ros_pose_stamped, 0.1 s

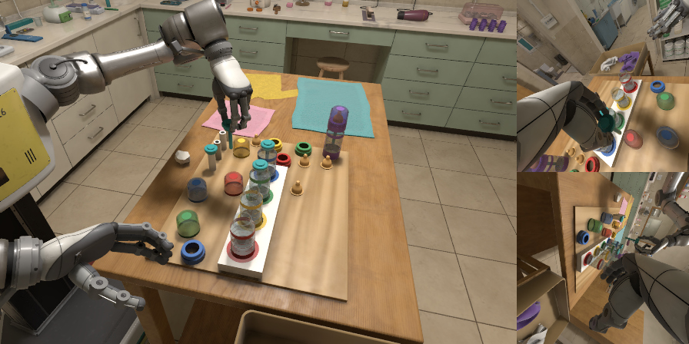R 619 -150 1053, 90 10 -42, -18 97 -16, 78, tips 11 4 134, 25 98 136, 6 98 135, -11 99 131. L 582 263 1091, -1 0 -100, -85 53 1, 31, tips 14 -25 134, 26 -73 135, 7 -72 135, -11 -45 61. Base. Camera 858 -357 1499, -24 73 -64, 94 33 2
right_pose: {position: {x: 0.6187, y: -0.1498, z: 1.0525}, orientation: {x: -0.120, y: 0.835, z: -0.018, w: 0.537}}
right_gripper: {position: 0.0778}
right_thumb: {thumb_x: 0.0110, thumb_y: 0.0042, thumb_z: 0.1339}
right_index: {index_x: 0.0246, index_y: 0.0981, index_z: 0.1355}
right_middle: {middle_x: 0.0064, middle_y: 0.0984, middle_z: 0.1353}
right_ring: {ring_x: -0.0112, ring_y: 0.0988, ring_z: 0.1313}
left_pose: {position: {x: 0.5820, y: 0.2628, z: 1.0912}, orientation: {x: 0.485, y: -0.875, z: -0.003, w: 0.005}}
left_gripper: {position: 0.0314}
left_thumb: {thumb_x: 0.0144, thumb_y: -0.0248, thumb_z: 0.1337}
left_index: {index_x: 0.0258, index_y: -0.0729, index_z: 0.1351}
left_middle: {middle_x: 0.0069, middle_y: -0.0719, middle_z: 0.1348}
left_ring: {ring_x: -0.0106, ring_y: -0.0455, ring_z: 0.0607}
base: {forward: 0.0000, left: 0.0000, turn_left: 0.000}

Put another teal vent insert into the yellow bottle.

right_pose: {position: {x: 0.6188, y: -0.1496, z: 1.0523}, orientation: {x: -0.120, y: 0.835, z: -0.017, w: 0.537}}
right_gripper: {position: 0.0776}
right_thumb: {thumb_x: 0.0114, thumb_y: 0.0038, thumb_z: 0.1339}
right_index: {index_x: 0.0245, index_y: 0.0974, index_z: 0.1356}
right_middle: {middle_x: 0.0064, middle_y: 0.0976, middle_z: 0.1353}
right_ring: {ring_x: -0.0113, ring_y: 0.0991, ring_z: 0.1313}
left_pose: {position: {x: 0.6182, y: 0.2211, z: 1.0995}, orientation: {x: 0.469, y: -0.883, z: -0.001, w: 0.001}}
left_gripper: {position: 0.0165}
left_thumb: {thumb_x: 0.0153, thumb_y: -0.0407, thumb_z: 0.1300}
left_index: {index_x: 0.0246, index_y: -0.0649, index_z: 0.1331}
left_middle: {middle_x: 0.0067, middle_y: -0.0649, middle_z: 0.1321}
left_ring: {ring_x: -0.0111, ring_y: -0.0465, ring_z: 0.0601}
base: {forward: -0.0001, left: 0.0001, turn_left: 0.000}
